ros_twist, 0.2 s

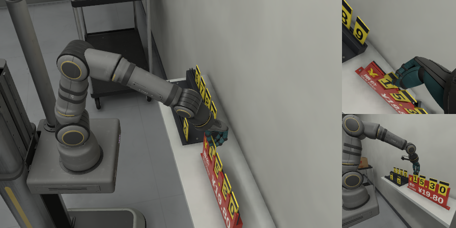R 501 -50 168, -6 -7 -100, 97 23 -7, 0, tips 13 31 105, 18 44 103, 4 44 104. Base. Camera 356 -789 1057, 1 70 -72, 100 -2 0

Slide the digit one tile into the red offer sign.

twist: {linear: {x: 0.001, y: -0.002, z: -0.006}, angular: {x: 0.00, y: 0.00, z: 0.00}}
gripper: {position: 0.000}
thumb: {thumb_x: 0.000, thumb_y: 0.000, thumb_z: 0.000}
index: {index_x: 0.000, index_y: 0.000, index_z: 0.000}
middle: {middle_x: 0.000, middle_y: 0.000, middle_z: 0.000}
cmd_vel: {linear: {x: 0.000, y: 0.000}, angular: {z: 0.00}}
